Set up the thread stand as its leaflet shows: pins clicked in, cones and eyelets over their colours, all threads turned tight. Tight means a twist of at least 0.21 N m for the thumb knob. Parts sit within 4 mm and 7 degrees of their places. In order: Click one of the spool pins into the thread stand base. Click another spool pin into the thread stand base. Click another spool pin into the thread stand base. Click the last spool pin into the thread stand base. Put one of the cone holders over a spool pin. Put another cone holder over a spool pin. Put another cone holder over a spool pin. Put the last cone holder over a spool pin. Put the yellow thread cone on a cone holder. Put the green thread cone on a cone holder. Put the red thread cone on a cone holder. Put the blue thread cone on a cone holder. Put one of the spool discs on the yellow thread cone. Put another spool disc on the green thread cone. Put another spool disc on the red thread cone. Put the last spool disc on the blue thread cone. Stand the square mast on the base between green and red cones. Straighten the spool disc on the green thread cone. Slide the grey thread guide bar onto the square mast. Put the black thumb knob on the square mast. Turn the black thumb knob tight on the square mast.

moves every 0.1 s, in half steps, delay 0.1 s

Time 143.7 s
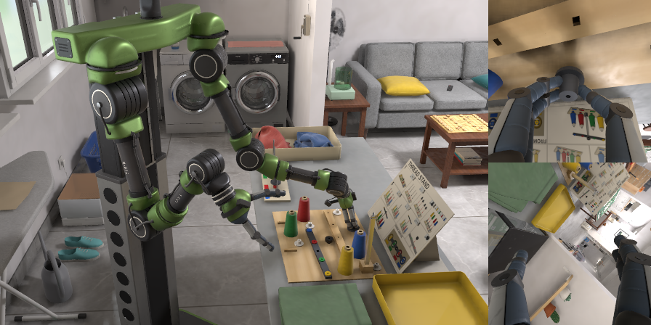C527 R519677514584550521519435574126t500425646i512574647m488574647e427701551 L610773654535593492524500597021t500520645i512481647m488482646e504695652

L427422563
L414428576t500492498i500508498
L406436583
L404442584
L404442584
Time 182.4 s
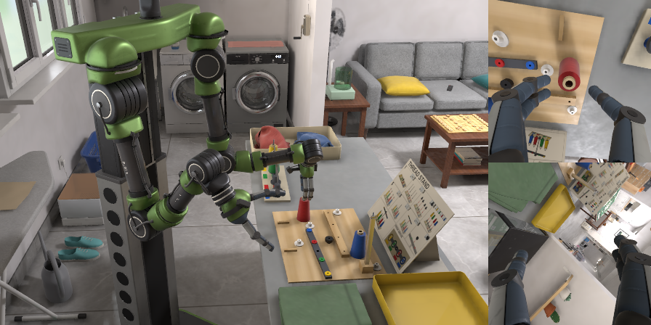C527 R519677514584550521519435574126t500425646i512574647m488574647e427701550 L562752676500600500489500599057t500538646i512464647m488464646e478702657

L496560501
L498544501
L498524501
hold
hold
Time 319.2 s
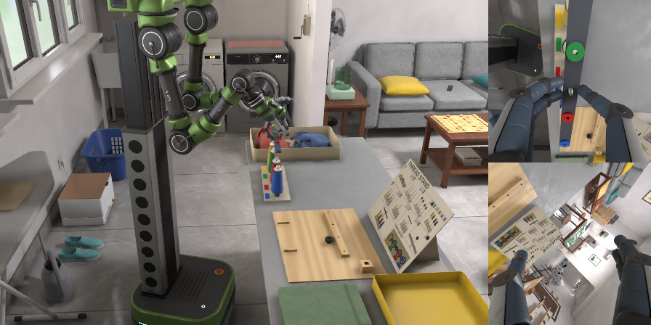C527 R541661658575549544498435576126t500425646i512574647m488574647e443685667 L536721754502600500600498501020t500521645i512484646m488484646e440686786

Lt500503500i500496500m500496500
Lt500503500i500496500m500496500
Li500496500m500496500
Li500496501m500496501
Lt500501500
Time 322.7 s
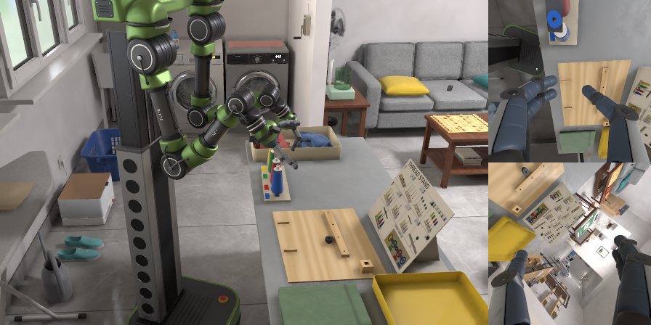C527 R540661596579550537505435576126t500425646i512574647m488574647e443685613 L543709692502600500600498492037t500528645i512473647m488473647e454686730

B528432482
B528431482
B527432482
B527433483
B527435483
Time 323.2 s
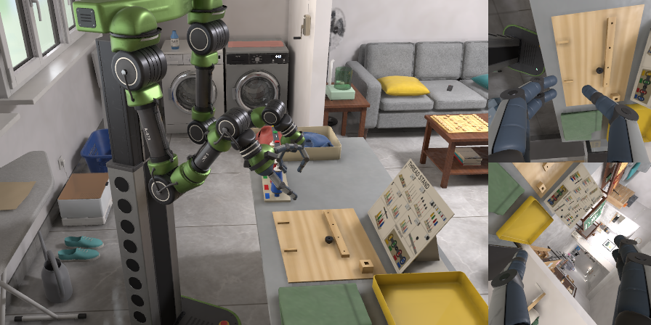C527 R535662549581550532510435575126t500425646i512574647m488574647e440685573 L545709645502600500599498486037t500528645i512473647m488473647e458686689

B526437484
B524440485
B522445485
B521449486
B519454488
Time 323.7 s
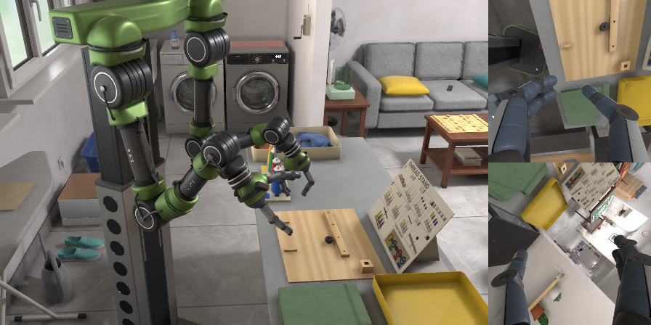C527 R528662507583549527514435575126t500425646i512574647m488574647e435685537 L544709602502600500598498480037t500528645i512473647m488473647e460686652

B517459490
B514466491
B512472492
B509478494
B506485496
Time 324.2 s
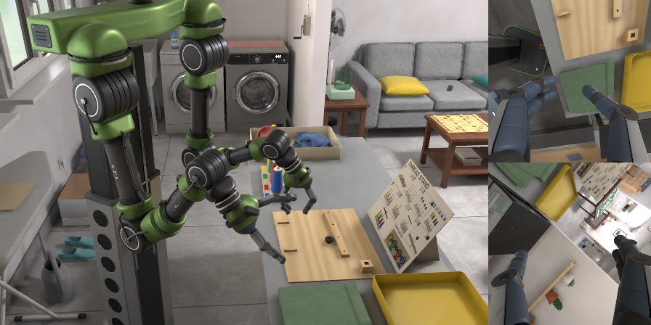C527 R523662481584549524517435574126t500425646i512574647m488574647e430685515 L542709575502600500597498476037t500528645i512473647m488473647e460686629

B503492498
hold
hold
hold
hold
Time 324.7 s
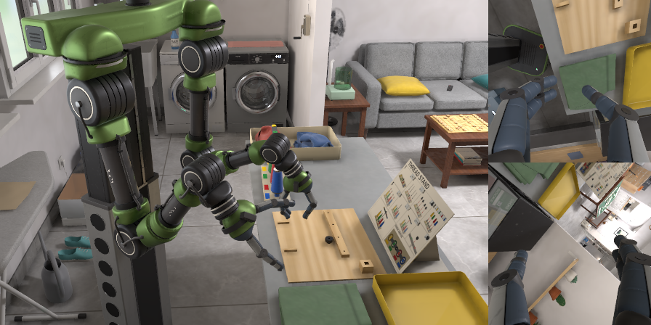C527 R521661476584549523518435574126t500425646i512574647m488574647e429685511 L541709571502600500597498476037t500528645i512473647m488473647e460686624

hold
hold
hold
hold
hold
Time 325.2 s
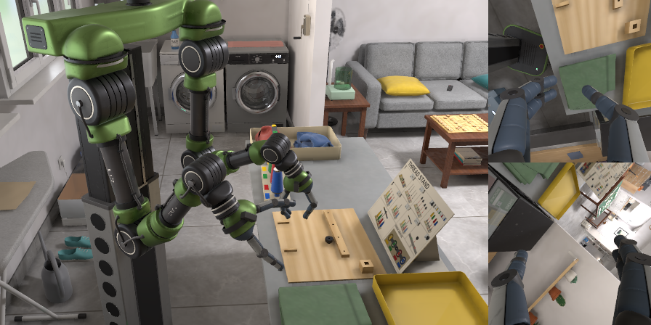C527 R521662476584549523518435574126t500425646i512574647m488574647e429685511 L541709570502600500597498476037t500528645i512473647m488473647e460686624

L504506511500494500500
L511514520500488500500
L520528533500476500500
L529540547500468500500
L534546556500460500500
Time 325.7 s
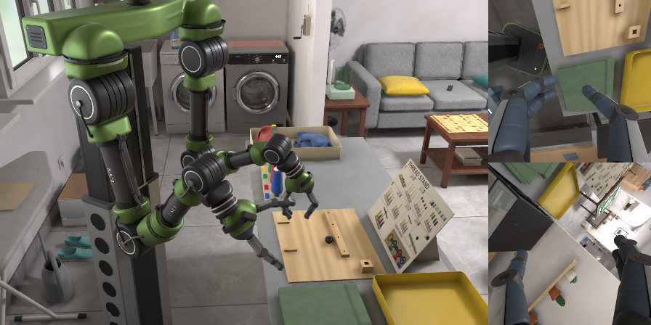C527 R521661476584549523518435574126t500425646i512574647m488574647e429685511 L543711573502600500598498482037t500528645i512473647m488473647e459686624

L536550562500458500500
L536550562500456500500
L536550562499456498500
L535548560499456498500
L535546558500456500500
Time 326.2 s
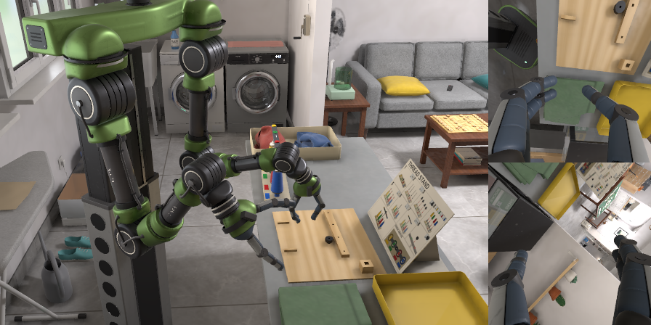C527 R521661476584549523518435574126t500425646i512574647m488574647e429685511 L551722586501600500599499513037t500528645i512473647m488473647e459686622

L534546556500456500500
L534546556500456500500
L534546556502456499500
L534546556502456499500
L534544556502454499500
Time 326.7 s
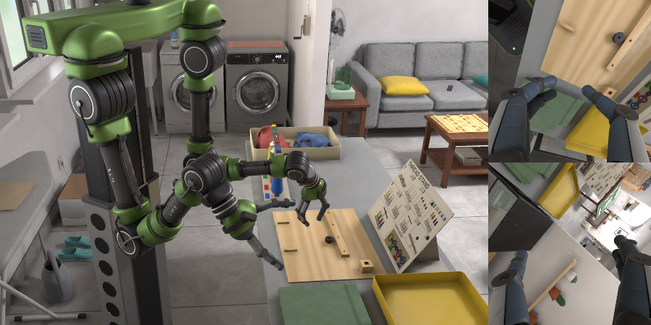C527 R521661476584549523518435574126t500425646i512574647m488574647e429685511 L559732598501600500589499545037t500528645i512473647m488473647e462687620

L534546556500454500500
L534544556500456500500
L534546556500456500500
L535546558500456500500
L535546558500456500500
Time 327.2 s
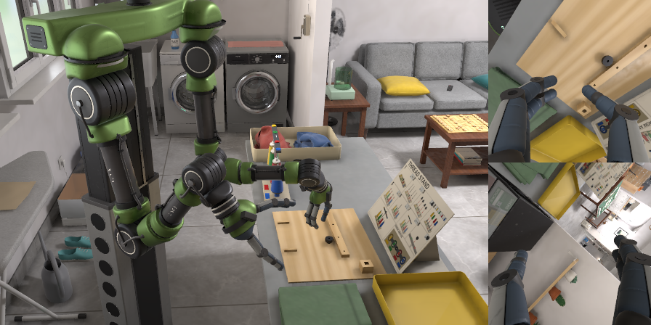C527 R521661476584550523518435574126t500425646i512574647m488574647e429685511 L567743610500600500569500572037t500528645i512473647m488473647e470687617

L535548558502456499500
L535548558502456499500
L537548559502456499500
L538550561500456500500
L538556561500458500500
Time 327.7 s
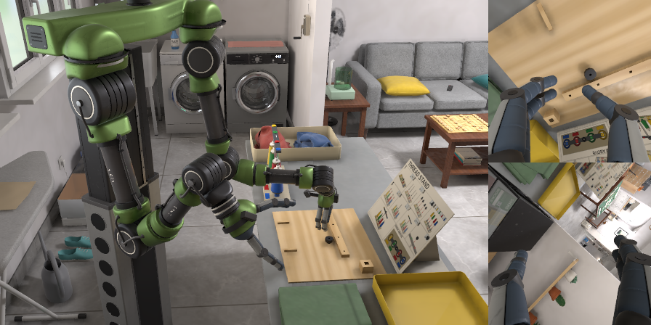C527 R521661476584550523518435574126t500425646i512574647m488574647e429685511 L575753622500600500542500591037t500528645i512473647m488473647e483686616

L535562558500460500500
L525558542500470500500
L514548527502480499500
L504530511
L499512504
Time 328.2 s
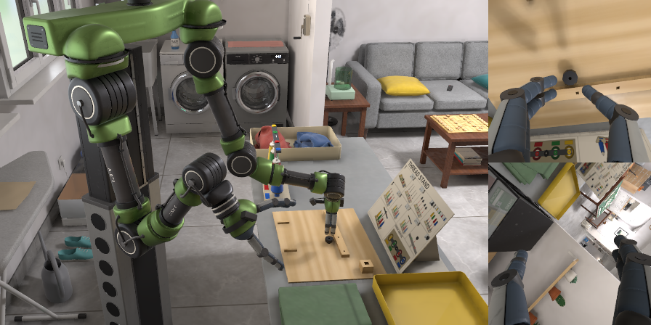C527 R522661477584550523518435574126t500425646i512574647m488574647e429685511 L582766633500600500517500599037t500528645i512473647m488473647e498682617

L498502501499500498500
hold
hold
hold
hold
hold
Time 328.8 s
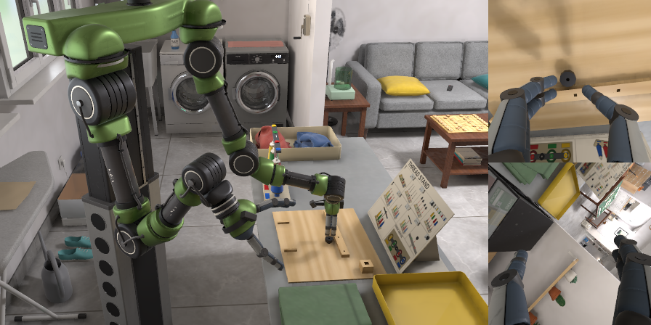C527 R521661477584550523518435574126t500425646i512574647m488574647e429685511 L583768634500600500515500599037t500528645i512473647m488473647e499682617

hold
L497508499
L495522498
L497536497
L497544499
L499540498500500500500
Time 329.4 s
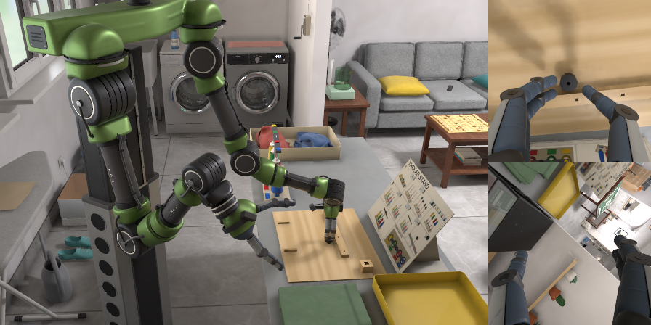C527 R521661477584550523518435574126t500425646i512574647m488574647e429685511 L582772633500600500515500599037t500528645i512473647m488473647e500681617

L496532499
L497516499
hold
hold
hold
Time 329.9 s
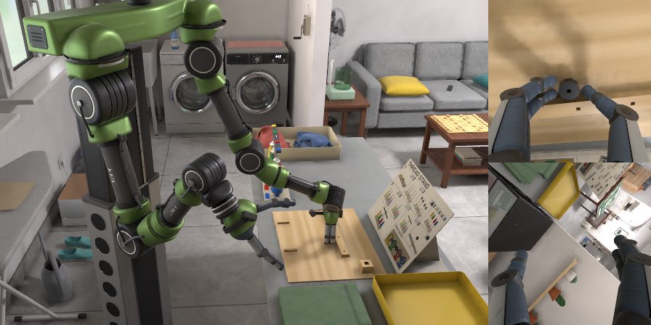C527 R521661477584550523518435574126t500425646i512574647m488574647e429685511 L582778633500600500515500599037t500528645i512473647m488473647e504680617

L498498501t500495500i500505500m500505500
hold
Lt500495500i500505500m500505500
Lt500495500i500505500m500505500
Lt500497499i500502499m500502499
Lt500493497i500505498m500506498
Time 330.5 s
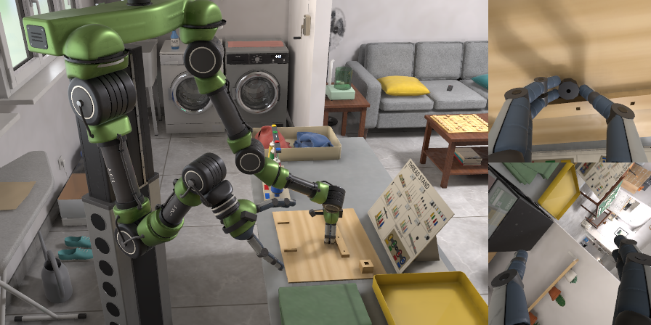C527 R522661477584550523518435574126t500425646i512574647m488574647e429685511 L582778633500600500515500599026t500522646i512479647m488478647e504680617

Lt500489496i500508497m500509497
Lt500488496i500509497m500510497
hold
Lm500510497
hold
